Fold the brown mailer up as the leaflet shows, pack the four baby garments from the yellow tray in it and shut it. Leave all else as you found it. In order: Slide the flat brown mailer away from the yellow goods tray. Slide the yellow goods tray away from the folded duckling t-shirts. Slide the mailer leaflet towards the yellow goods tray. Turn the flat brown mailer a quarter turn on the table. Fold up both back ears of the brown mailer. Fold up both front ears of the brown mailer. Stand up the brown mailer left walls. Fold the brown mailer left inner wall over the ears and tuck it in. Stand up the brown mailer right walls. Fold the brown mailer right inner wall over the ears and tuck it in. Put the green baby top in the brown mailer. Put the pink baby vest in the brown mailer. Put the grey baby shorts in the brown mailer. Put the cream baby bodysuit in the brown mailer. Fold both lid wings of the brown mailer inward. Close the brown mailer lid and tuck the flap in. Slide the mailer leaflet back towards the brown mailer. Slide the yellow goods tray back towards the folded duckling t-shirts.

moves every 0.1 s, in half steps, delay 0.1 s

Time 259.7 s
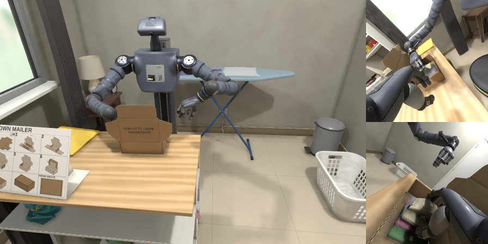C528 R443667527533595498594467491069t515504624i524588625m506588626r490541564l478540558e359637591 L505642532483598501598517492026t515474624i523433625m506433625r490460566l479461560e579623587

R506484499501500516500
R508476499502500522500l501500501
R508468499503500526500
R512458500503500528500e515444459
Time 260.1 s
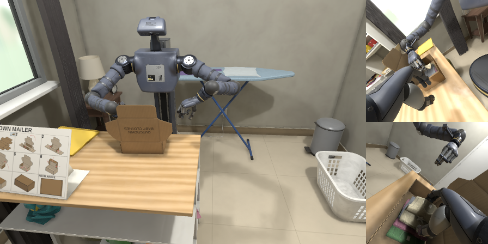C528 R444663527520598499598480492067t515505624i524588625m506588626r490541566l479540559e360633587 L505642532483598501598517492026t515474624i523433625m506433625r490460566l479461560e579623587

R512456500503500528500
R508470499502500520500
R502490500
hold
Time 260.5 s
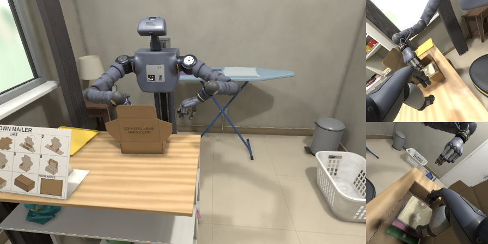C528 R445656527503600500600497491067t515505624i524588625m506588626r490541566l479540559e363623579 L505643532483598501598517492026t515474624i523433625m506433625r490460566l479461560e579623587

hold
R480470500497514496500t500504500i500495500m500496500 L490504502501500504500t500501500i501498500m500499500
R462440501497530494500t500512500i500487500m500488500 L480506502502500510500
R452426503497534494500t500512500i500487500m500488500 L474506503502500512500
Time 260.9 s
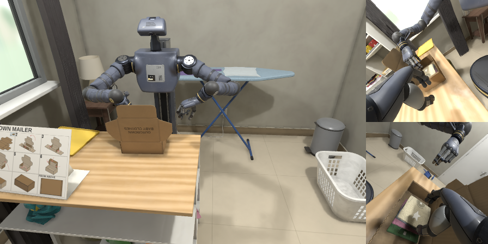C528 R441650527505600499598495480058t515510624i524582625m506583626r490541566l479540559e358620582 L502643532479598502597521492028t515475624i524432625m506432625r490460566l479461560e578624587

R451428501497534496500t500511500i500488500m500488499 L474506501500500512500
R453428498497534496500t500508500i500495500m500494499 L476508500500500510500
R455430500497534494500t500502500i500497500m500496500 L476510500500500510500
R455428500497534494500t500503500 L476508500500500512500
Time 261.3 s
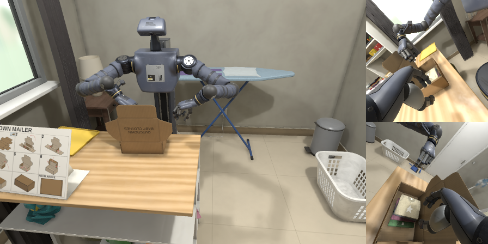C528 R431634527508600495589490456036t515521624i524572625m506572625r490541566l479540559e348614587 L497645532471596502595529492029t515475624i524431626m506432625r490460566l479461560e577627587

R453428500497534494500i500498500m500498500e464462525 L476508502502500512500
R454430502499534496500t500511498i500494499m500494498r500500498l500500498 L476508502502500510500
R455430500499534496500t500501500i500500501m500499500r500499500l500499500 L476508502500500510500
R459432499497534496500i500502500m500502500 L476508500500500512500
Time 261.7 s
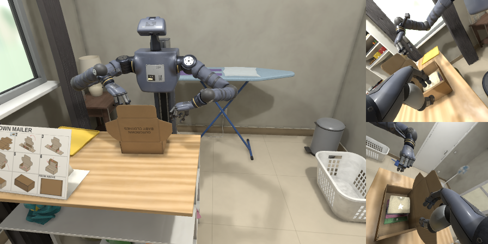C528 R422620527510599491577487437026t515527624i524568625m506568624r490541565l479540558e343608591 L492646533464593503593536492029t515475624i524431626m506432625r490460566l479461560e575630587

R465436498495534495500m500503501 L476508500500500512500
R478446492495534495500i500501500r500500501 L476508500502500512500
R496460487495534497500 L476508500502500510500
R513472483494534499500 L476508500500500510500
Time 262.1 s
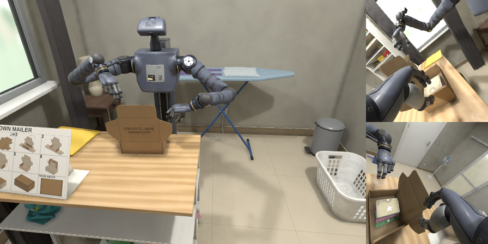C528 R416607525510598485557482420033t515523624i524571625m506571625r490540566l479539559e339602594 L486648533456590504590544492029t515475624i524431626m506432625r490460566l479461560e573634587

R527480481493534497500 L476510500500500512500
R536486477493534497500 L476510502500500512500
R542490474491534498500 L476510502500500510500
R546492473491534498500 L476514500502500510500
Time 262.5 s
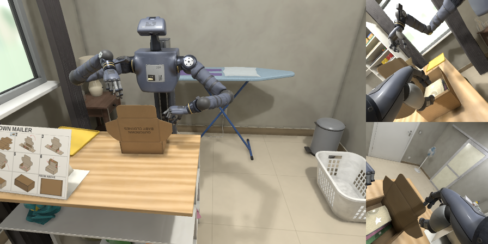C528 R422603520507597478534477409033t515523624i524571626m506571625r490540566l479539559e344598588 L480650533449586504585551492029t515475624i524431626m506432625r490460566l479461560e570639588

R546494475492534499500e551478456 L476516500502500512500e488516500
R548494473492534499500e555478457 L478520502500500510500
R548494473489534498500e562482458 L484524501499500508500
R548494473491534498500 L490528502
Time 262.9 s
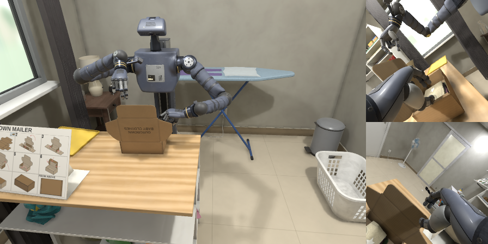C528 R433601513501595470506470405033t515523624i524571626m506571625r490540566l479539559e359593576 L474654533442581505581558493029t515475624i524431626m506432625r490460566l479461560e566644588

R544494476491532498500 L496528501
R528496487494520499500 L500518500
R509500496
hold
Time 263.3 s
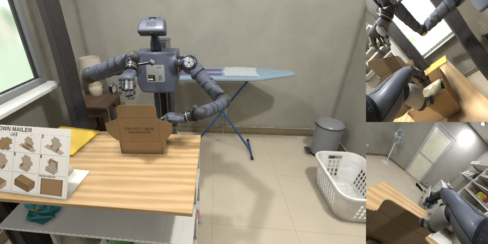C528 R439601510497594466491466406033t515523624i524571626m506571625r490540566l479539559e369591571 L474658533441581505581559493029t515475624i524431626m506432625r490460566l479461560e566645589

hold
hold
hold
R502500502
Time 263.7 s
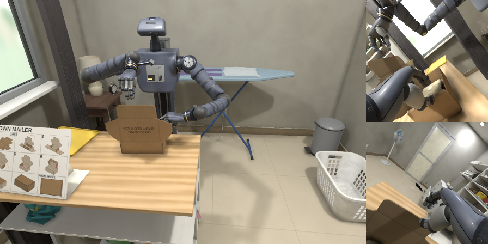C528 R439601510497594466492466406033t515523624i524571626m506571625r490540566l479539559e369591571 L474658533441581505581559493029t515475624i524431626m506432625r490460566l479461560e566645589

hold
hold
L502500500
hold
hold
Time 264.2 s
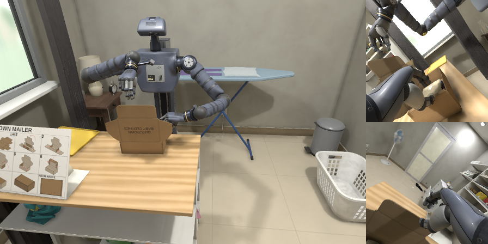C528 R439601510497594466492466406033t515523624i524571626m506571625r490540566l479539559e369591571 L474658533442581505581559493029t515475624i524431626m506432625r490460566l479461560e566645589

R500516500 L499518504
R500530498 L497536507
R500538498 L499542504
R502538500 L500536500
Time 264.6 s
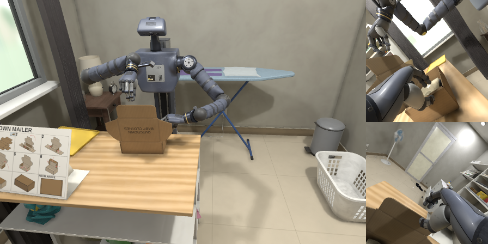C528 R439604510497594466492466406033t515523624i524571626m506571625r490540566l479539559e369593571 L474662534441581505581559493029t515475624i524431626m506432625r490460566l479461560e565647591

R502548502496500501500 L500520500
R500554502494500501500e487528506
R498538502496500501500 L500502500
hold
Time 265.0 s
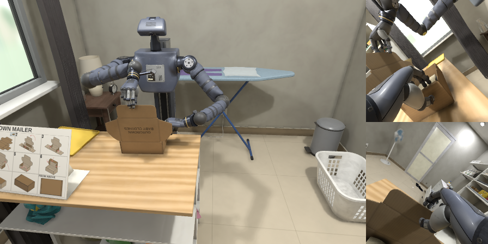C528 R439615510497593464492464407033t515523624i524571626m506571625r490540566l479539559e367599572 L474667534441581505581559493029t515475624i524431626m506432625r490460566l479461560e564648592

hold
R502498500
hold
hold
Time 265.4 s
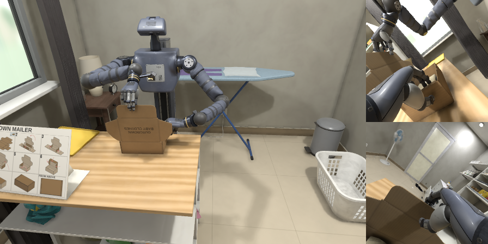C528 R439616510497593463492463407033t515523624i524571626m506571625r490540566l479539559e367599572 L474667534441581505581559493029t515475624i524431626m506432625r490460566l479461560e564648592

R498498500 L498498500
hold
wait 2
Rt500506500i500494500m500495500 Lt500495500i500506500m500504500
hold
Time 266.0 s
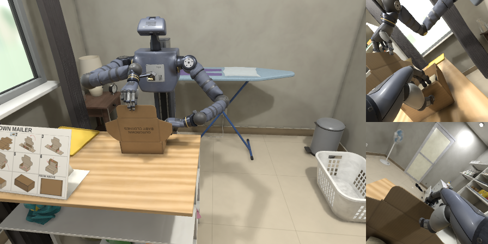C528 R439616510497593463492463407033t515523624i524571626m506571625r490540566l479539559e367599572 L474667534442581505581559493029t515475624i524431626m506432625r490460566l479461560e564648592

Ri500494500m500495500 Li500506500m500504500
Rt500505500i500494500m500495500 Lt500496500i500506500m500504500
Ri500494500m500495500 Li500506500m500504500
Rt500504500i500494500m500495500 Lt500497500i500506500m500504500
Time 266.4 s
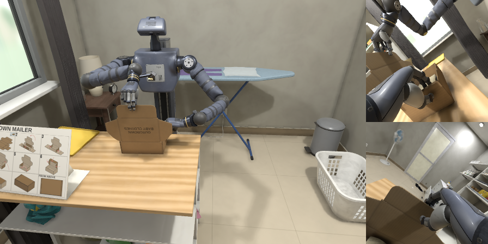C528 R439616510497593463492463407018t515530625i524562626m506563625r490540566l479539559e367599572 L474667534442581505581559493016t515469624i524440626m506437625r490460566l479461560e564648592

Rt500505500i500494500m500495500 Lt500501500i499506499m500505500
Rt500505500i500494500m500495500 Li499501499
Rt500505500i500493500m500495500 Lm500505500
Rt500505500m500495500 Lm500503500
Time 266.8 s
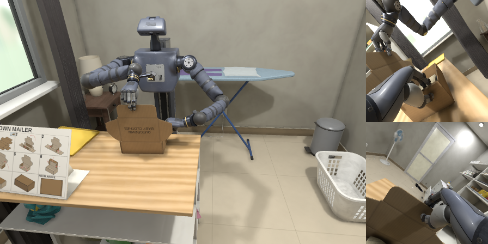C528 R439616510497593463492463407007t515535625i524556626m506558625r490540566l479539559e367599572 L474667534442581505581559493013t515470624i524443626m506442625r490460566l479461560e564648592

Ri500497499m500495500 Lt501488497i499508498m500505498r500500499l500500499
Rt500507498i499493498m500497499 Lt502476492i498513496m499509495r500500497l501500497
Rt502519492i497488495m499493495r500501498l500501498 Lt503469486i497517493m499514491
Rt503530486i495483493m499489493r500500497l501500497 Lt503471487r500500497l501499497
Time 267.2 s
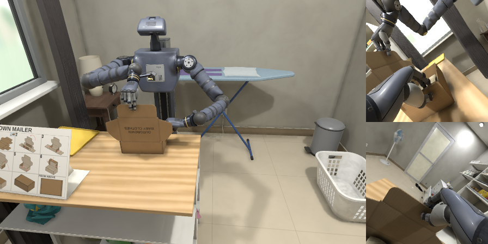C528 R439616510497593464492463407001t515537625i525553626m506553625r490540566l479539559e367599572 L474667534442581505581559493008t515467624i524444625m506444625r490460564l479461558e564648592

Rt504532484i495483492m499488493l501500497 Lt503471488i496518493m498515492r500500497l501500497
Rt504532484i495483492m499488493r500500497l501500497 L500498502500500502500l500500498
R498500500490500500500r500500497 Lm499515492r500500497l500500498
R498500502478500502500r500500497l500500498 L500502500
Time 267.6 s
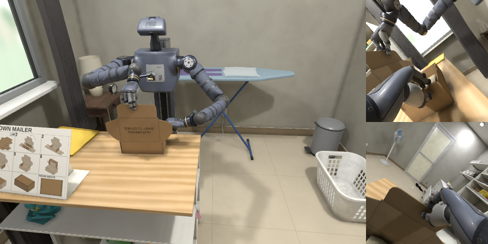C528 R439616510497593463492463408000t515539624i521551626m509552624r491540562l479539555e366600572 L474667534442581505581559493007t514466624i525445626m502444625r490460561l479461555e564648592

R499502504470500503500r500500497l500500498 L500504500t504471487r500499497l500499498
R499502504466500502500
R499502504468500502500r500501497l500501498
R498502502470500503500 Li494518492r500499498l500499498
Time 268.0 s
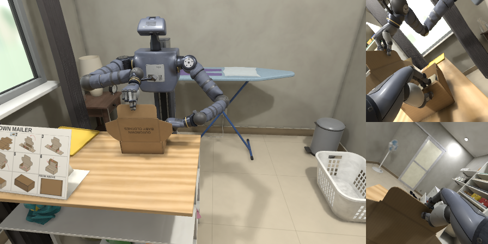C528 R439616510495583444492444417000t516539624i522551626m509552624r491540559l479539553e364604574 L474667534442581505581559493007t516466623i526444626m507444625r490459558l479460553e564648592

R498502502470500503500e493512505
R498502502468500502500r499501499l500501499
R498502502468500502500 Lt503472488r499499499l500499500
R499506506466500504500
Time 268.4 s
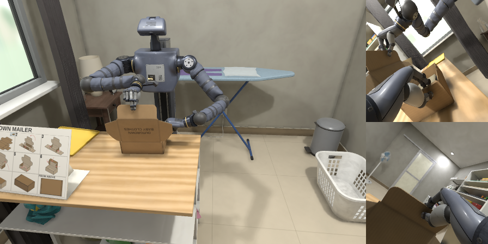C528 R439617510494570428494428431000t516538624i522551626m509552624r490541557l479541552e363607575 L474667534442581505581559493007t516465623i525444626m507444625r490458556l478459551e564648592

R498508509468500504500i497483493r500501499l500501499
R498510509476500500500e497516505
R498514509484500501500e498510502
R499518506488500502500i494484493m496488493r500501500
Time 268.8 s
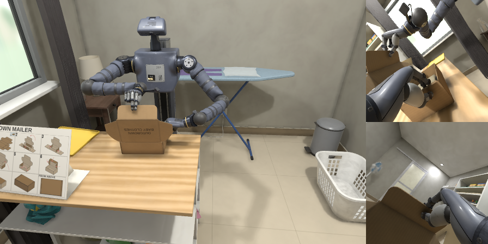C528 R440618512493556417495417445000t517538624i526551626m509551624r490542556l478542551e363611576 L474667534442581505581559493007t516465623i525444626m507444625r490458556l478458551e564648591

R499526504492500501500
R498534500494500501500i493486494
R499542492494500501500
R496548480494502503500e505520503
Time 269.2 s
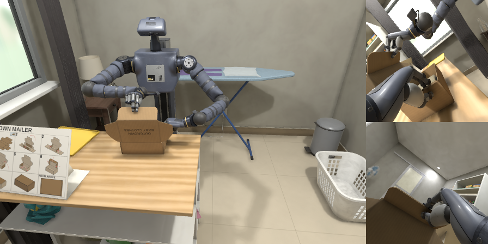C528 R440622513494550414495413450000t516540624i524552626m509552624r490543556l478542551e363615576 L474667534442581505581559493007t516465623i524444626m507444625r490458556l478458551e564649591

R495554472494502503500t503529485i497481491m496486492e507520503
R494554469492500501500e509522502
R494556465496500501500e509522502
R493558461i495481492e512518500
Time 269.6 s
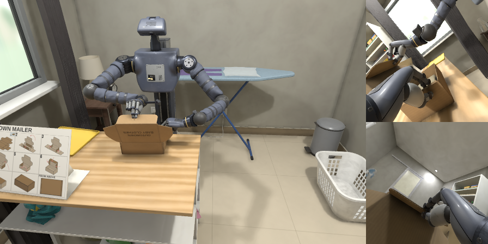C528 R439630507493543410496410458000t517540624i524553627m507554624r490543556l478542551e365619577 L474667534442581505581559493007t516465623i524444626m507444625r490458556l478458551e564648592

R495540485e504510501
R501504528513500502500t501528486i494481492
R506478564516500501500
R508474576518500501500e488488502
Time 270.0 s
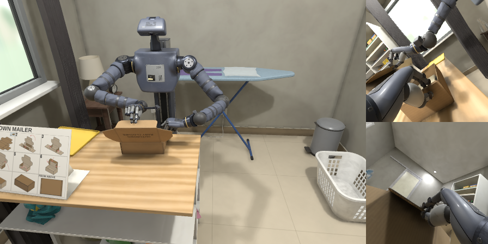C528 R439632506492543410495410458000t518541624i527555627m507556625r490543556l478542551e365619577 L474667534442581505581559493007t516465623i524444626m507444625r490458556l478458551e564648592

R507482570518500501500t500528486i494479491e494488499
R505490562516500499500e498496500
R504496544512500500500
R502502520 Lt503473488i495519491r500499500
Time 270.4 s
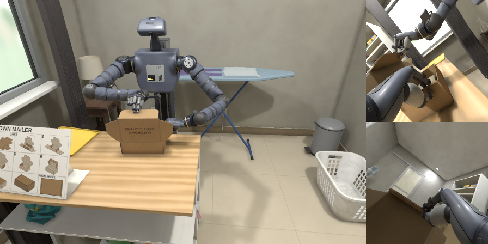C528 R440626521493550414495414450000t517541623i524554627m506554625r490543556l478542551e364617577 L474667534442581505581559493007t516465623i524444626m507444625r490458556l478458551e564648592

hold
hold
hold
Rt500515494i498489496m499492496 Lt502486496i503511496m499508496
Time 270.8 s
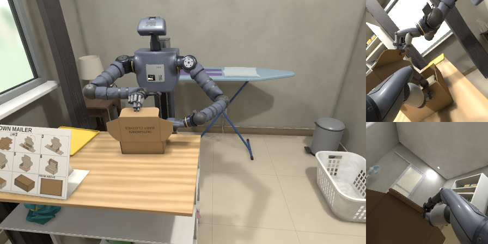C528 R440626524493552415495415448000t516541624i523554627m506554625r490543556l478542551e364618577 L474667534442581505581558493006t514465623i517444625m507444625r490457556l478458551e564648592

Rt500501500i500499500m500499500 Lt501500500i501500500m501500500
Rt500499500i500501500m500502500 Lt500502500i499499500m500499500
Rt500498500i500503500m500503500 Lt500503500i498498500m500498500
Rt500497499i499503499m500504499 Lt500503500i499497500m500497500
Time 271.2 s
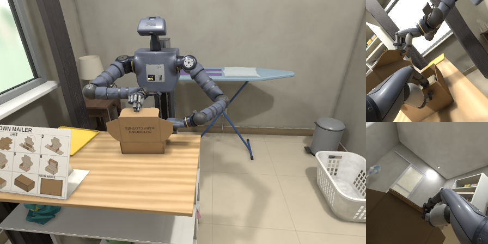C528 R440626524493553415495415448003t516538624i523555627m506556625r490543556l478542551e364618577 L474667534442581505581559493011t515467623i518441626m507441626r490457556l478458551e564648592

Rt500493500i499512499m500507500r500499502l500499501 Lt500508500i499492499m500491499r500501502l500501501
Rt499485500i499518496m500513500r500499504l501498505 Lt500511501i501489500m500489500r500502505l501502505
Rt499488501i500518497l500499504 Lt500507501i503492500r500501504l500501503
Ri501508499m500507500r500499506l501498504 Lt500502501i503496500m500496500r500503504l501502503
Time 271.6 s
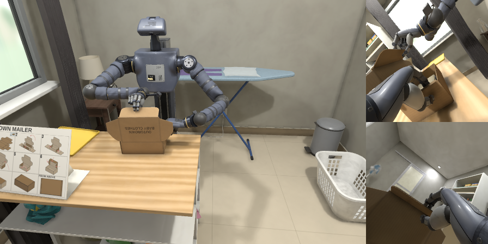C528 R440627524493553416495415447025t516528624i522569625m506567625r490542559l479540553e364618577 L474668534441581505580559493029t515476624i519432626m506432625r490459559l478460554e564648592

Ri501499501r500499505l500499504 Li504499500r500502504l501502503
R501486516498500500500r500499505l501499504
R500460547494502501500i500497501m500499500r500500502l500500503 L500496500
R491440540494500501500r500500501e492498503 L500480500r500500502l500500501
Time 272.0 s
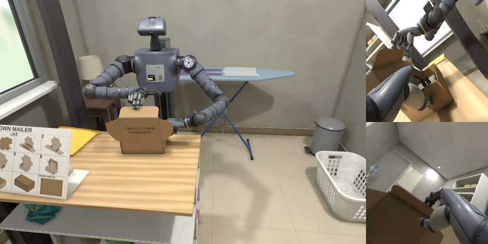C528 R440623528492552415495414449033t515523625i523571625m506571625r490540565l479539559e364617577 L474667534441581505580559493031t515476625i523430626m506430625r490461564l479462558e564648592

R473432497500494502500r500500501e460482517 L502452500l500500501
R457442467509484502500 L508438497r500499501
R453462464513474504500 L517436491500500498500r500499501l500499501
R452478470515468503500 L530442486499500496500
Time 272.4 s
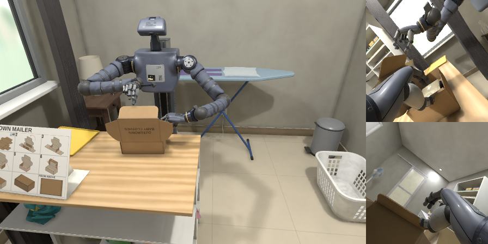C528 R433611525500556417503417444032t515523625i523570625m506570625r490540566l478539559e351611584 L476656533442581505581559493031t515476625i523430626m506430625r490460565l478462559e566644589

R455484476516468501500 L541450482499500496500
R458488479516466501500 L549458477501500496500
R458492479517466503500 L552464474501500494500
R456494480517466505500 L552466474499500494500e516466489
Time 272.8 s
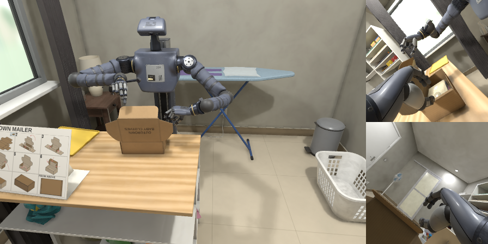C528 R425609521516564425517423438032t515523625i523570625m506570625r490540566l478539559e338604596 L485647529444583505583556493031t515476625i523430626m506430625r490460566l478461559e569640588

R456498482515466505500 L552466474499500494500
R457502486513466506500 L550466475497504494500
R457504489513466506500e478438547 L544470476491508498500e498488488
R464504492511468504500e490424534 L531478480488510500500e497486484
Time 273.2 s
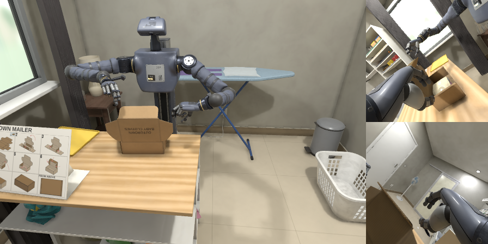C528 R417609518530573439537432437032t515523625i523570625m506570625r490540566l478539559e329595609 L496639523447585504584553490031t515476625i523430626m506430625r490460566l478461559e571633585

R473504497509476502500 L516488487488510500500
R484506499506482501500 L509492492490508500500
R490508500505482503500 L505494493492506499500
R479504498503486504500 L505496493492506499500
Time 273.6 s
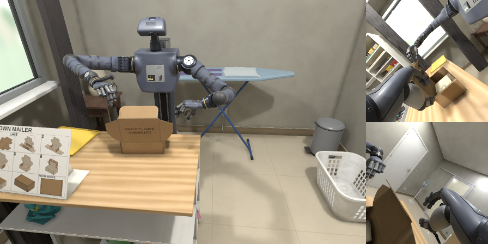C528 R412610517539577449549436441032t515523625i523570625m506570625r490540566l478539559e328580615 L499637520447585500583552480031t515476625i523430626m506430625r490460566l478461559e571631582

R469500496501486504500e523424506 L503496493490508502500
R470508501505482505500e518454501 L499496496490508502500
R472516505507480507500e517468495 L497496496490508502500
R470518503507476507500e514478489 L499496494488510502500
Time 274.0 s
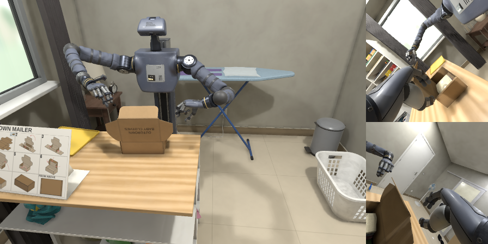C528 R406612517542579456558439446032t515523625i523570625m506570625r490540566l478539559e333564615 L500636519447585497582551472031t515476625i523430626m506430625r490460566l478461559e569631580

R464520504506470509500e511492484 L502496491484514503500
R458524506508466509500e510502478 L501496492482516503500
R456524506508466509500e509510474 L497498492482516503500
R458522506506464509500e509518470 L496498491482514501500
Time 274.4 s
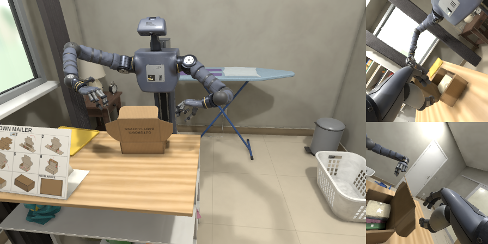C528 R396617519546584472575446461032t515523625i523570625m506570625r490540566l478539559e336563611 L500635517444582493576548456031t515476625i523430626m506430625r490460566l478461559e566630577

R460522505504464509500e508524466 L497498492482514503500
R464520505502466510500e506530466 L497498494482516503500
R470520505498466509500e506534466 L497498492480516504500
R476518504491466506500e506536468 L495498493480516504500
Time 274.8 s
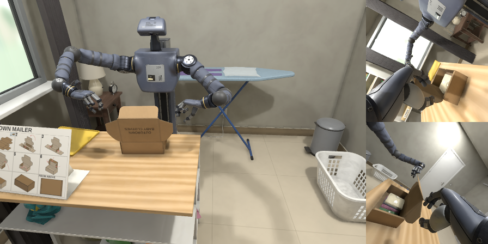C528 R388622520545588484586452482032t515523625i523570625m506570625r490540566l478539559e337569603 L499634515441579488569542441031t515476625i523430626m506430625r490460566l478461559e563630574

R484516501487466504500e507536472 L495498495482516503500
R490516500485468505500e507536472 L497498494482514503500
R496514501480470504500e506532477 L497500492482514503500
R498512500478470502500e505534481 L495500493482516503500
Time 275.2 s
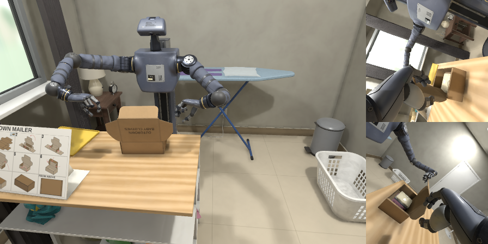C528 R386625521546587485589455509032t515523625i523570625m506570625r490540566l478539559e339577598 L498634513437576484560535428031t515476625i523430626m506430625r490460566l478461559e560630571

R500510500478472500500 L493500495482516503500
R502512498476474500500 L493500495482514503500
R506510497475474498500 L495500495482516503500
R508510499475474498500 L497498492482516503500
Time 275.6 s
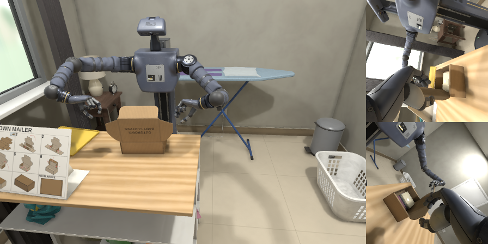C528 R386627520550584479584459535032t515523625i523570625m506570625r490540566l478539559e340582594 L496634512433572482550526417031t515476625i523430626m506430625r490460566l478461559e557629569

R508508499473474499500 L495500493482514503500
R506508497473474499500 L495500495482514503500
R508508499473474499500 L495500495482516503500e501482492
R510510498473476497500 L495500493482516503500
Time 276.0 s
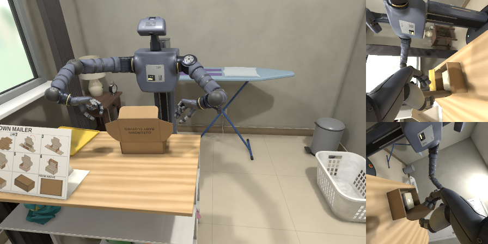C528 R388629519556579473574468559032t515523625i523570625m506570625r490540566l478539559e343584591 L495634511429567480539515409031t515476625i523430626m506430625r490460566l478461559e555627567

R509510496475476496500 L497498492482514503500
R508508497475476498500 L495500493482516503500e494488491
R509508496473476497500 L495500493480516504500e501482492
R509508496473476497500 L497500494486510503500e503484495
